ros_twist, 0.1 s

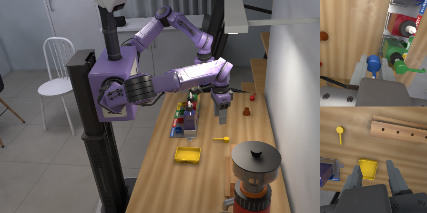R 500 -261 231, 0 0 -100, 20 -98 0, 50. L 467 96 223, 0 0 -100, -99 16 0, 26. Base. Camera 370 -1279 905, -9 86 -51, 99 5 -10

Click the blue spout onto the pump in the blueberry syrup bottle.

right_twist: {linear: {x: 0.000, y: 0.000, z: 0.000}, angular: {x: 0.00, y: 0.00, z: 0.00}}
right_gripper: {position: 0.050}
left_twist: {linear: {x: -0.103, y: -0.162, z: 0.030}, angular: {x: -0.08, y: 0.05, z: 1.50}}
left_gripper: {position: 0.000}
cmd_vel: {linear: {x: 0.000, y: 0.000}, angular: {z: 0.00}}
